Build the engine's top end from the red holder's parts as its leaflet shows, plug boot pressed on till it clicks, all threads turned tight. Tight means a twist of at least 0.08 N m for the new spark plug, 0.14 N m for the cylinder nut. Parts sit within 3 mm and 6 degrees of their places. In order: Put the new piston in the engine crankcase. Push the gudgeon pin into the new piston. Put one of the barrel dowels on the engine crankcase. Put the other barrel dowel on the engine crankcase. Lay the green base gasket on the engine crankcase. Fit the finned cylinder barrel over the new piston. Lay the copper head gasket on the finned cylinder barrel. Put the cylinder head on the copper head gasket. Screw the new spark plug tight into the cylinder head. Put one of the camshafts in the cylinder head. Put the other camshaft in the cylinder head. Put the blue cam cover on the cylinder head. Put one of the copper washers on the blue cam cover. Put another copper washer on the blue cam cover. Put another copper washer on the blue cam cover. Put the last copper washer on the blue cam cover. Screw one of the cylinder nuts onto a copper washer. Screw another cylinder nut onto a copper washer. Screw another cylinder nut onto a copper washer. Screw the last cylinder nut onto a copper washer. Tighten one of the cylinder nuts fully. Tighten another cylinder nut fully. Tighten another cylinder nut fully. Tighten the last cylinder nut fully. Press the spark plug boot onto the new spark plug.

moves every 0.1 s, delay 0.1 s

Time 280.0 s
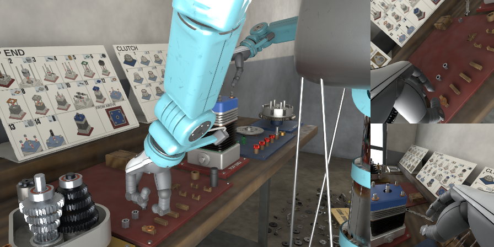C513 R531529524486586451402481495021t515529625i521565625m504565625e611476505 L481572391500600500575500433008t518469607i518436608m507457574e511469329

L501500500
L500506500
L499517499
L498523500
L500522500
L501515500
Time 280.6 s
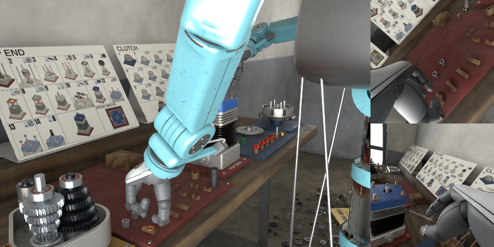C513 R531529524486586451402481495021t515529625i521565625m504565625e611476505 L480579391500600500575500433008t518469607i518436608m507457574e515476333

L500507500
Li499500500
Li499499500
hold
Lt500495500i500504501
L500501499
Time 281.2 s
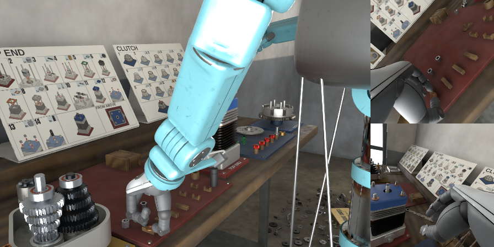C513 R531529524486586451402481495021t515529625i521565625m504565625e611476505 L480581392500600500574500433007t517469606i518437607m507457574e516477333

L500500499
Li500504500
Lt500501499i500501499
Lt501499498i501503498m500500498
Lt501497497i501505497m500500497
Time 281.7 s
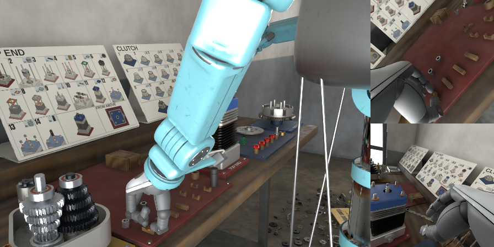C513 R531529524486586451402481495021t515529625i521565625m504565625e611476505 L480581391500600500575500433003t518467606i518441607m507457574e516477333

Lt501496498i501504498m500500497
Lt500495498i501505498m500500497
Lm500500497
L500501500m500500497
Lm500500497
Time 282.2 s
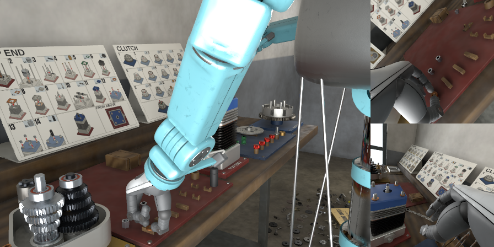C513 R531529524486586451402481495021t515529625i521565625m504565625e611476505 L480581391500600500575500433003t518466606i519441607m507457568e516477333

hold
Lm500500497
hold
Lm500500497
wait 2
L501490502500499500500m500499499
L503479505
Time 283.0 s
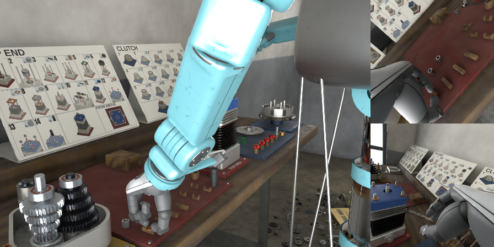C513 R531529524486586451402481495021t515529625i521565625m504565625e611476505 L480581391500600500575500434003t518466606i519441607m507457564e515476332

L507473516500498500500
L513473526500496500500
L517473533500495500500
L518473537500496500500
L519473539500496500500e495510511
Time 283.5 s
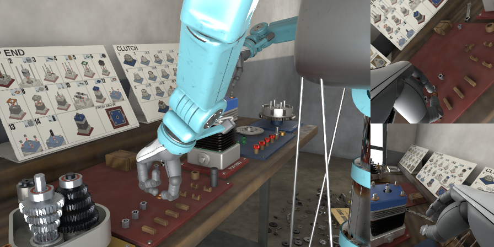C513 R531529524486586451402481495021t515529625i521565625m504565625e611476505 L486567403500600500579500438003t518466606i519441607m507456563e511473332

L519473539500496500500
L519474539500496500500
L519474539500496500500
L519474539500496500500
L519474538500496499500
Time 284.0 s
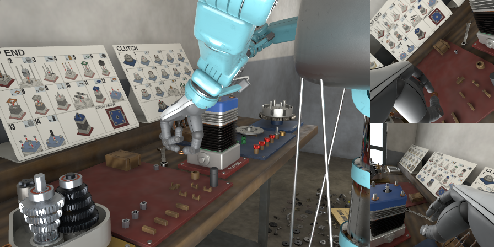C513 R531529524486586451402482495021t515529625i521565625m504565625e611476505 L497552425500600500583500445003t518466606i519441607m507456563e513484342

L519473538500495499500e510528534
L519473539500495500500e511528539
L519474539500496500500e513527544
L519475539500496500500e514524547
L519477540500496500500e515520551
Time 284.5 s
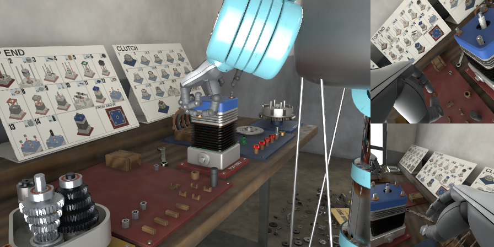C513 R531529524486586451402481495021t515529625i521565625m504565625e611476505 L507538446501600500588500452003t518466606i519441607m507456563e520499364

L520481540500496500500e516516553
L520488539500496500500e517512550
L518496536500496500500e516507544
L515502530500497500500
L511504522500498500500
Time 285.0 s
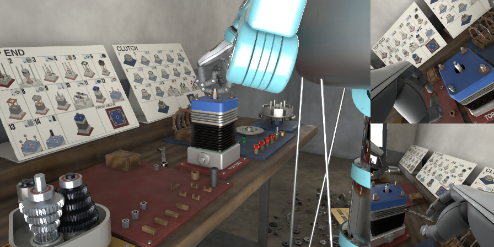C513 R531529524486586451402482495021t515529625i521565625m504565625e611476505 L517531466500600500591500459003t518466606i519441607m507456563e528504388

L506503512
hold
hold
hold
hold
